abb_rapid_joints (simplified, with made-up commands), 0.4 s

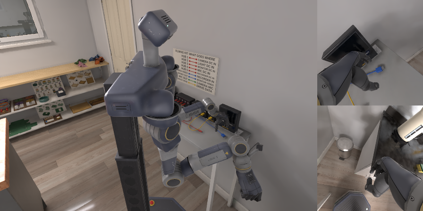R joints -45 13 36 105 -30 -102 62, 429 -187 109, -4 22 -97, 46 -86 -21, 6, tips 17 32 106, 18 62 108, 6 43 74, -10 40 66, -22 39 59. L joints -9 -2 26 106 -6 -68 18, 437 323 72, 3 -7 -100, -84 -55 1, 74, tips 15 -3 124, 24 -92 125, 6 -92 125, -10 -40 66, -21 -39 60. Torso joints 723. Base. Camera 128 -698 835, -10 86 -49, 100 8 -5
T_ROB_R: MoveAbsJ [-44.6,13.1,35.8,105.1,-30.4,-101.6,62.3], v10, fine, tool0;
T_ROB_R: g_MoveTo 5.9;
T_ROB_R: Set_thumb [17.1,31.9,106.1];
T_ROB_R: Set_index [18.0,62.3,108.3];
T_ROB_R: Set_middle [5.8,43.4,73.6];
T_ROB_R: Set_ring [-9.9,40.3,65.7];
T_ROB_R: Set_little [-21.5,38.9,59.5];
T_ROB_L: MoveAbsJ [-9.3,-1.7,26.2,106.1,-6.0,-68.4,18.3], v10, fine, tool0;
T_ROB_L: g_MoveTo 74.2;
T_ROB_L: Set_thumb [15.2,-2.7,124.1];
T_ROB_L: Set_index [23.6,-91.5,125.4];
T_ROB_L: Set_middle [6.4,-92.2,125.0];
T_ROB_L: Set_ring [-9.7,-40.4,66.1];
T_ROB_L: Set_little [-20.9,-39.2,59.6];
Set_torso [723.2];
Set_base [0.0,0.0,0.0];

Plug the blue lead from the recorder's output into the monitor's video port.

T_ROB_R: MoveAbsJ [-44.6,13.0,35.8,105.2,-30.4,-101.6,62.4], v10, fine, tool0;
T_ROB_R: g_MoveTo 5.5;
T_ROB_R: Set_thumb [16.4,31.8,106.0];
T_ROB_R: Set_index [17.9,61.9,108.2];
T_ROB_R: Set_middle [5.7,43.6,73.9];
T_ROB_R: Set_ring [-9.9,40.2,65.1];
T_ROB_R: Set_little [-21.3,38.8,59.5];
T_ROB_L: MoveAbsJ [-7.1,-0.7,28.5,99.8,0.8,-62.1,7.1], v80, fine, tool0;
T_ROB_L: g_MoveTo 36.5;
T_ROB_L: Set_thumb [15.2,-22.4,124.2];
T_ROB_L: Set_index [23.6,-71.8,125.3];
T_ROB_L: Set_middle [6.4,-71.7,125.1];
T_ROB_L: Set_little [-20.8,-39.3,59.2];
Set_base [0.2,0.1,0.0];
